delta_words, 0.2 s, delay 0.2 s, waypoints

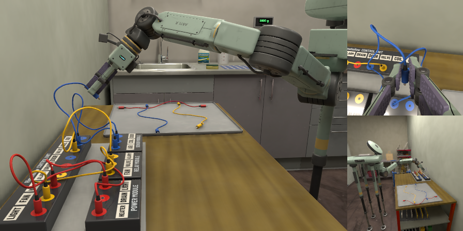R -228 158 865, -66 73 -14, -21 1 98, 13. Base. Camera 357, 0 27 96, 100 0 0

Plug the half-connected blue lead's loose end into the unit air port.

R left 30 down 80 away 10 tipleft 1 close 1 B500500500
